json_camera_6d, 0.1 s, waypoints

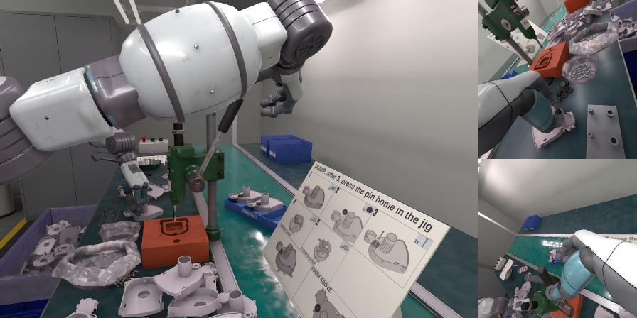R 31 -136 700, -64 26 72, 76 23 60, 72, tips 21 11 153, 30 104 155, 6 104 154. L -364 179 1105, -1 97 23, -75 -16 64, 5, tips 21 -39 153, 24 -74 155, 9 -56 79. Base. Camera 1231, 1 -97 -23
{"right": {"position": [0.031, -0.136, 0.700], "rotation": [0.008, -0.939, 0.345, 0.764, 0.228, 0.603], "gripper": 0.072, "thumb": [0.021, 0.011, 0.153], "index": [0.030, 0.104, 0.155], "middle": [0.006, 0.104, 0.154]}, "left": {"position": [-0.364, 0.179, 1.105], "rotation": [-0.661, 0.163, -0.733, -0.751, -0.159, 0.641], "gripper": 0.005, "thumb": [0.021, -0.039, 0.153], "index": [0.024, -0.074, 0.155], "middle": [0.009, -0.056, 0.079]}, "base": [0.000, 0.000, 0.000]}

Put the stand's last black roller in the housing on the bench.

{"right": {"position": [0.030, -0.137, 0.700], "rotation": [0.005, -0.937, 0.349, 0.765, 0.229, 0.602], "gripper": 0.073, "thumb": [0.021, 0.010, 0.153], "index": [0.030, 0.104, 0.155], "middle": [0.006, 0.104, 0.154]}, "left": {"position": [-0.364, 0.179, 1.104], "rotation": [-0.661, 0.163, -0.733, -0.751, -0.160, 0.641], "gripper": 0.000, "thumb": [0.022, -0.049, 0.150], "index": [0.026, -0.062, 0.152], "middle": [0.009, -0.056, 0.079]}, "base": [0.000, 0.000, 0.000]}
